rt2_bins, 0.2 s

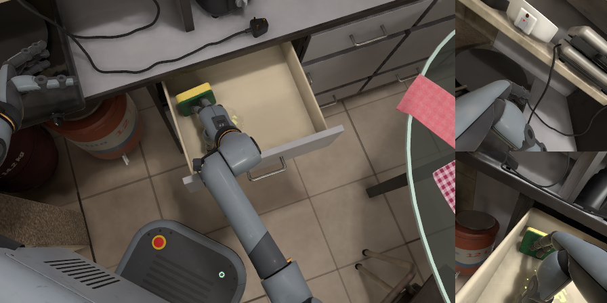R 473 87 28, -5 25 -97, 74 66 14, 96, tips 17 -13 122, 29 105 124, 6 103 126, -13 40 67. L 400 357 279, 83 -38 -40, -31 -92 24, 96, tips 17 13 122, 29 -106 124, 6 -107 125, -18 -107 121. Camera 239 -101 947, 22 11 -97, 44 -90 -1

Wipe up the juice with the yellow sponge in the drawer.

0 128 128 128 128 128 128 0 128 128 128 128 128 128 128 128 128 128 128 128 128 128 128 128 128 128 0 128 128 128 128 128 128 128 128 128 128 128 128
